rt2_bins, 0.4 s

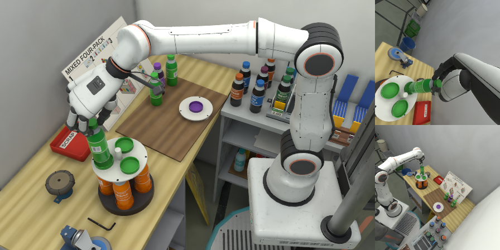R 663 10 383, 26 -22 -94, 70 72 2, 20, tips 21 46 176, 34 87 178, 8 90 178, -14 61 79, -31 59 72. Camera 360 670 1125, 4 -67 -74, -100 -6 0

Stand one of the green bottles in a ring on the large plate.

0 127 127 114 132 128 128 244 128 128 128 128 128 128 128 128 128 128 128 128 128 128 128
